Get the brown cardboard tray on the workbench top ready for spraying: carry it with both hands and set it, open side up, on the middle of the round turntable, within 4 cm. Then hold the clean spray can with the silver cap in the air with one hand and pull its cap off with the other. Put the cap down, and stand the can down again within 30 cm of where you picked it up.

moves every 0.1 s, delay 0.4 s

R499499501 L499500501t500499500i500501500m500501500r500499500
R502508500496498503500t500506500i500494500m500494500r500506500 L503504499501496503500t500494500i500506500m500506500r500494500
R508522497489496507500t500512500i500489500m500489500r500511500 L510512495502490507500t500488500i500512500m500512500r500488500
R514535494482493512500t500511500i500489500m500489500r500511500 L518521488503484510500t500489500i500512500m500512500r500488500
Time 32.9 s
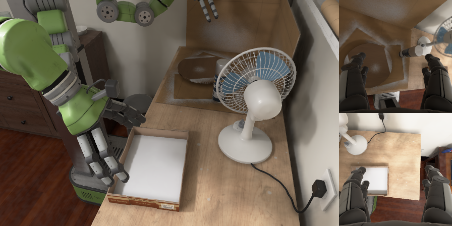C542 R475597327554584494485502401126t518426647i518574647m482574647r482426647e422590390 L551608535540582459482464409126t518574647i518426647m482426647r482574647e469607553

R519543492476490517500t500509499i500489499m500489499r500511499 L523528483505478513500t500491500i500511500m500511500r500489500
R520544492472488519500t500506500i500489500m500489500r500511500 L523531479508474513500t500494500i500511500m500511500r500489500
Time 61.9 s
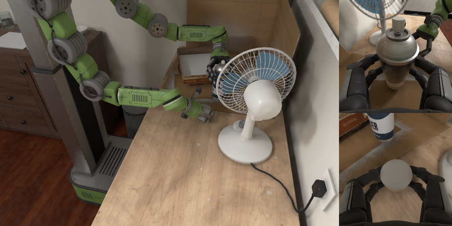C542 R535684453556568548566500425052t519468646i518536646m482535646r482468646e425639446 L559660485494545411400500507058t518538646i518465646m482464646r482539646e486619545

Rt500499500i500501500m500501500r500499500 L499499500
R498499500t500499500i500501500m500501500r500499500 L499501500
Rt500499500i500501500m500501500r500499500 L498502500
Rt500499500i500501500m500501500r500499500 L498503501
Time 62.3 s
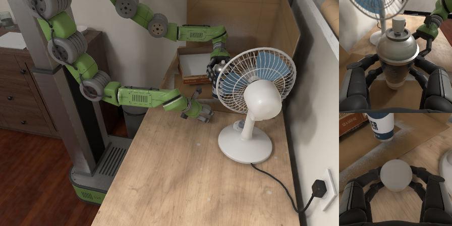C542 R535684453556568548566500424053t519467646i518536646m482535646r482467646e425639446 L559660485494545411400500507058t518538646i518465646m482464646r482539646e486619545

R497497498t500495500i500505500m500505500r500494500 L498504501
R494495496t500487500i500512500m500512500r500486500 L499504500
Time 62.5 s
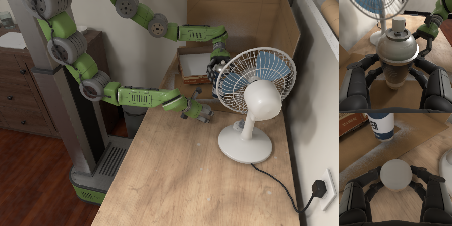C542 R534684453556568548565500424056t519465646i518538646m482537646r482466646e425639446 L559660485494545411400500507058t518538646i518465646m482464646r482539646e486619545

R490490492t500483500i500515500m500516500r500483500 L499503500
R486484488i500510500m500511500r500487500 L499502500
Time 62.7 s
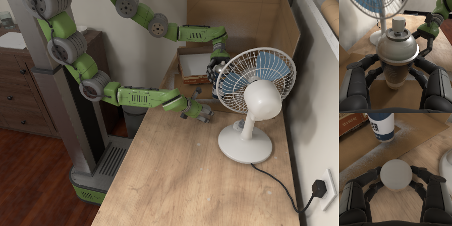C542 R534684453556568548565500424058t519465646i518538646m482538646r482465646e425639446 L559661485494545411400500507058t518538646i518465646m482464646r482539646e486619545

R481474483t500494500 L498502500r500458488
R478467481 L498501500
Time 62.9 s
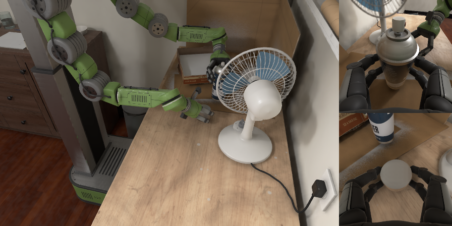C542 R534683453556568548565500424063t519462646i518541646m482540646r482462646e425639446 L559662486494545411400500507058t518538646i518465646m482464646r482539646e486619545

R478462481 L498500500
R481462484
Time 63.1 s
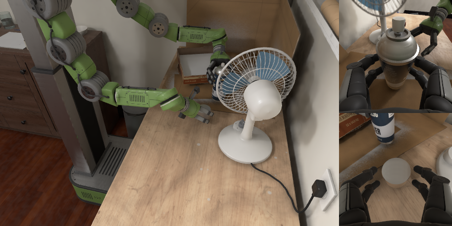C542 R532681451556568548565499424085t519450646i518551647m482550647r482451646e423639446 L559663486494545411400500507058t518538646i518465646m482464646r482539646e487618545

R487469489e501500496
R492478493e503500496 L499499500
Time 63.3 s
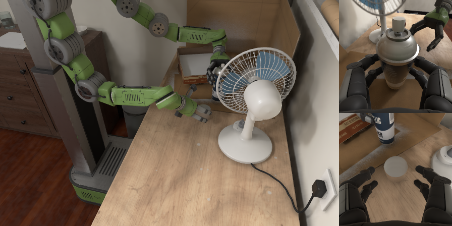C542 R527675447556568548565499424090t519447646i518552647m482553646r482447646e421639446 L559664485494545411400500507058t518538646i518465646m482465646r482539646e487618545

R496488496e503500497
Re502499498
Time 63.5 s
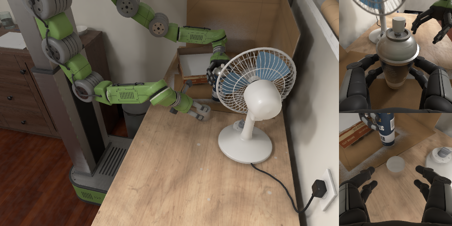C542 R523667443556567548565499424090t519447646i518553647m482553646r482447646e419639445 L559664485494545411400500507058t518538646i518465646m482464646r482539646e487618545

R499499500
hold
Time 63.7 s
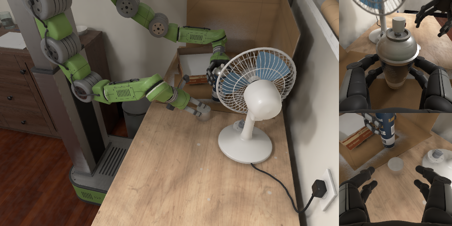C542 R520661441556568548565499424090t519447646i518553647m482553646r482447646e418639445 L559664485494545411400500507058t518538646i518465646m482465646r482539646e487619545

hold
hold
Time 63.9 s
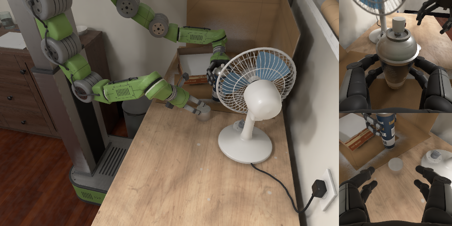C542 R520659441556568548565499424090t519447646i518553647m482553646r482447646e418639444 L559664485494545411400500507058t518538646i518465646m482465646r482539646e487619545

hold
R500500501
hold
R499499500
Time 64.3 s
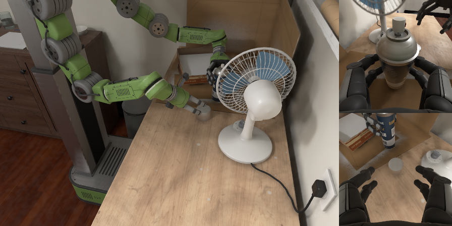C542 R520659441556568548565500424090t519447646i518553647m482553646r482447646e419639444 L559664485494545411400500507058t518538646i518465646m482465646r482539646e487619545

hold
hold
L498500501t500485497i500522495m500522495r500477496
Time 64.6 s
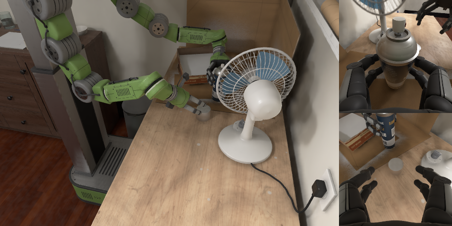C542 R520660441556568548566500424090t519447646i518553647m482553646r482447646e419639444 L559664485494545411400500507058t518538646i518465646m482465646r482539646e487619545

Lt500501500i500501500m500501500r500499500
L498500501i500499500m500499500r500501500
Lt500501500i500499500m500499500r500501500
Lt500501500i500499500m500499500r500501500
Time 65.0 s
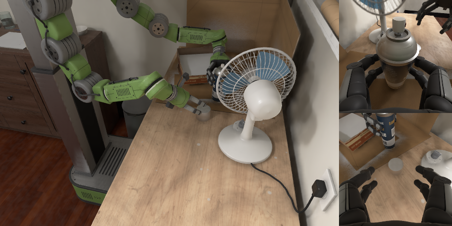C542 R520659441556568548566500424090t519447646i518553647m482553646r482447646e419639444 L559664486494545411400500507058t518538646i518465646m482464646r482539646e487619545

L499499501t500502500i500498500m500498500r500502500
L499498503t500508500i500489500m500490500r500508500
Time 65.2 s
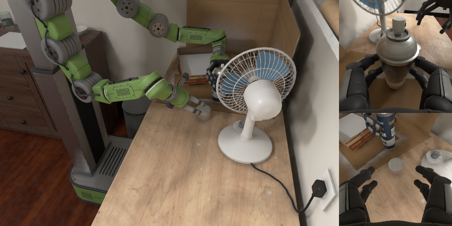C542 R520659441556568548566500424090t519447646i518553647m482553646r482447646e419639444 L559664486494545411400500507061t519540646i518463646m482463646r482541647e487619545

L499496507t500513500i500484500m500484500r500513500
L499493513r500511500
L499488519t500506500m500492500r500506500
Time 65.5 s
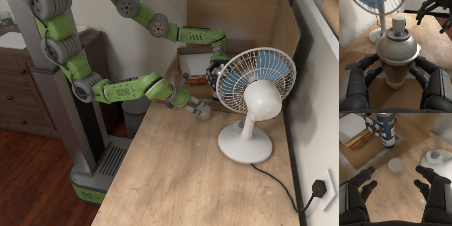C542 R520659441556568548566500424090t519447646i518553647m482553646r482447646e419639444 L558665486494545411400500507064t519541646i518462646m482462646r482542647e487619545

L500480527t500501500
L500473532
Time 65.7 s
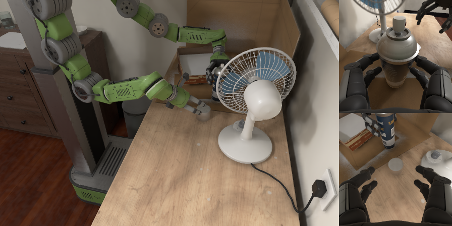C542 R520659441556568548566500424090t519447646i518553647m482553646r482447646e419639444 L559664487494545411400500507074t519546646i518457647m482457647r482546647e487619545

L500469532
L500467527
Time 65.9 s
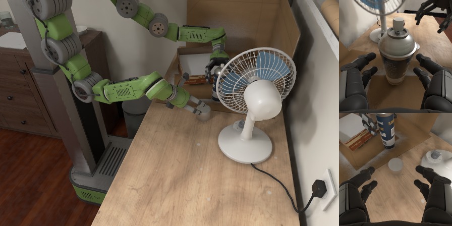C542 R520659441556568548566500424090t519447646i518553647m482553646r482447646e419639444 L559663490494545411400500507090t519554646i518447647m482447647r482554647e486619547

L500472519
L500479511
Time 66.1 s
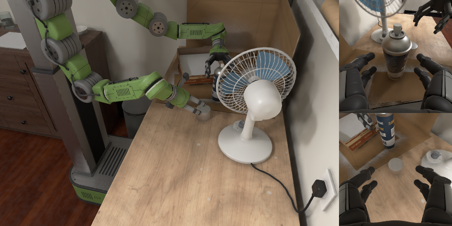C542 R520659441556568548566500424090t519447646i518553647m482553646r482447646e419639444 L559658496494545411400500506092t519554646i518446646m482446647r482554647e486619549

L499489505
hold
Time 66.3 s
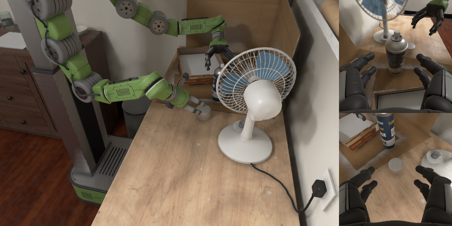C542 R520659441556568548566500424090t519447646i518553647m482553646r482447646e419639444 L560651503495545411400500506092t519554646i518446646m482446647r482554647e486618552

hold
hold
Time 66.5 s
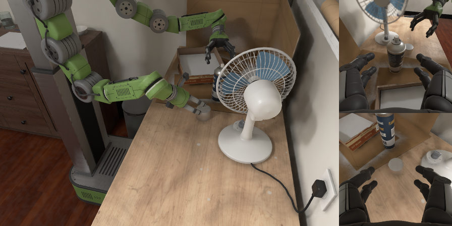C542 R520659441556568548566500424090t519447646i518553647m482553646r482447646e419639444 L560646507494545411400500506092t519554646i518446646m482446647r482554647e486617554

hold
hold
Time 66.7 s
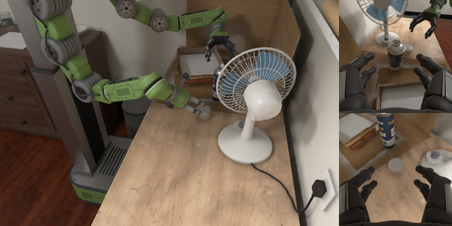C542 R520659441556568548566500424090t519447646i518553647m482553646r482447646e419639444 L560645507494545411400500506092t519554646i518446646m482446647r482554647e486616554

L500498500
hold
L499499499
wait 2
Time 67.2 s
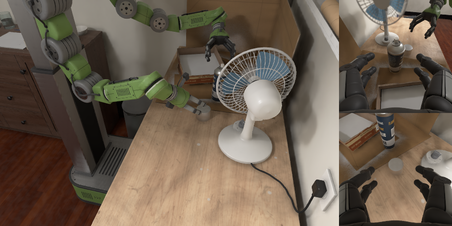C542 R520659441556568548566500424090t519447646i518553647m482553646r482447646e419639444 L560645507494545411400500507092t519554646i518446646m482446647r482554647e487616554

hold
hold
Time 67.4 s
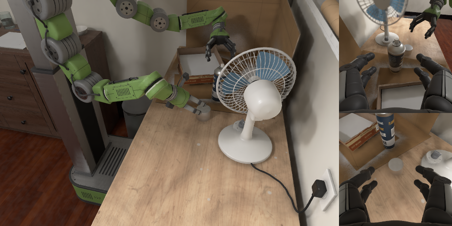C542 R520659441556568548566500424090t519447646i518553647m482553646r482447646e419639444 L560644507494545411400500507092t519554646i518446646m482446647r482554647e487616555

hold
hold
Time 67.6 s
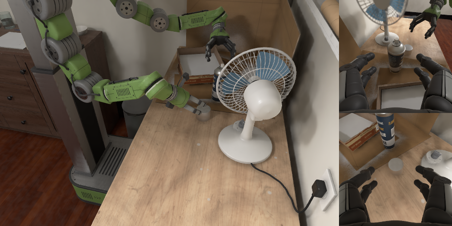C542 R520659441556568548566500424090t519447646i518553647m482553646r482447646e419639444 L560644507494545411400500507092t519554646i518446646m482446647r482554647e487616554

hold
hold
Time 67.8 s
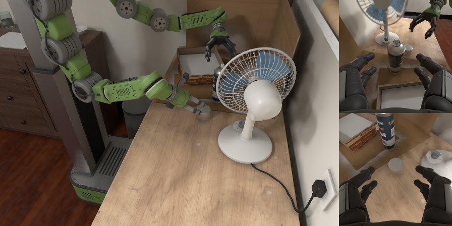C542 R520659441556568548566500424090t519447646i518553647m482553646r482447646e419639444 L560644507494545411400500507092t519554646i518446646m482446647r482554647e487616554

hold
hold
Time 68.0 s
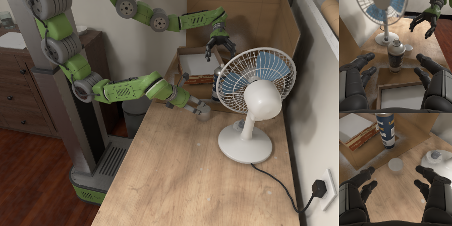C542 R520659441556568548566500424090t519447646i518553647m482553646r482447646e419639444 L560644507494545411400500507092t519554646i518446646m482446647r482554647e487616554

hold
hold
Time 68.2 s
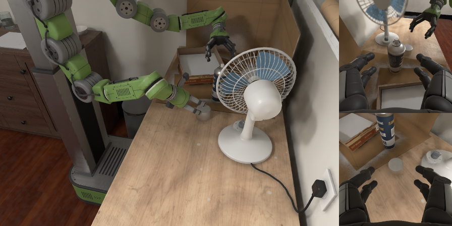C542 R520659441556568548566500424090t519447646i518553647m482553646r482447646e419639444 L560644507494545411400500507092t519554646i518446646m482446647r482554647e487616554

done
